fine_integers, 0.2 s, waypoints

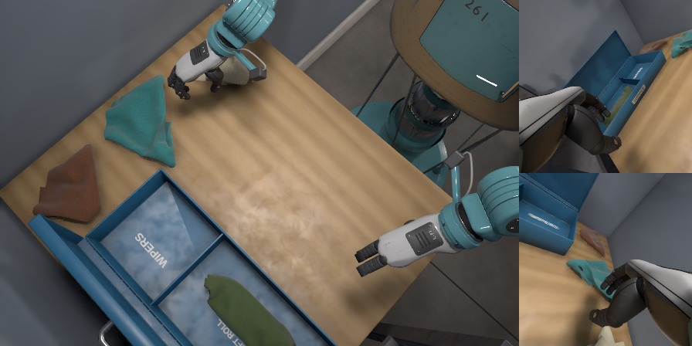R 491 -360 961, 2 -1 -100, 83 -56 2, 42, tips 15 18 124, 21 76 125, 4 76 126. L 518 107 1063, 13 -5 -99, -93 34 -14, 41, tips 15 -19 124, 21 -75 126, 4 -75 125. Base. Camera 716 22 1773, -21 -20 -96, -70 72 1
49107,-35961,96141,27539,14688,192,4235,1513,1830,12446,2138,7566,12549,397,7564,12553,51846,10687,106298,-17581,25023,-1825,4084,1475,-1897,12423,2093,-7483,12579,379,-7478,12541,0,0,0

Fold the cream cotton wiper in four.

46779,-39598,94541,28455,13011,135,4302,1514,1739,12446,2135,7580,12548,402,7484,12545,51859,10699,106301,-17583,25018,-1816,4098,1491,-1891,12424,2089,-7489,12576,383,-7485,12537,12,-5,0
